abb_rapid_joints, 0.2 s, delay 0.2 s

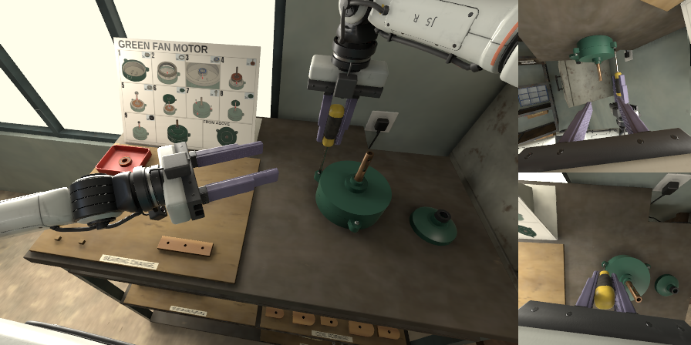R joints 100 2 -104 45 -73 88 44, 593 -50 174, 0 -1 -100, -4 -100 1, 29. L joints 26 69 -54 130 -151 -3 -150, 438 72 225, 54 -84 -6, 84 54 0, 60. Torso joints 368. Base. Head 12 49. Camera 146 16 534, 64 14 -75, 21 -98 0
T_ROB_R: MoveAbsJ [100.0,1.9,-104.5,45.1,-73.3,87.6,43.6], vmax, fine, tool0;
T_ROB_R: g_MoveTo 28.9;
T_ROB_L: MoveAbsJ [26.1,68.6,-53.6,129.7,-151.1,-3.2,-150.2], vmax, fine, tool0;
T_ROB_L: g_MoveTo 59.7;
Set_torso [367.8];
Set_base [0.0,0.0,0.0];
Set_head [12.0,48.8];

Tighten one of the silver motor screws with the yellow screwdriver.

T_ROB_R: MoveAbsJ [100.1,1.8,-104.2,44.8,-73.4,88.0,40.5], vmax, fine, tool0;
T_ROB_R: g_MoveTo 0.0;
Set_base [0.0,-0.1,0.0];
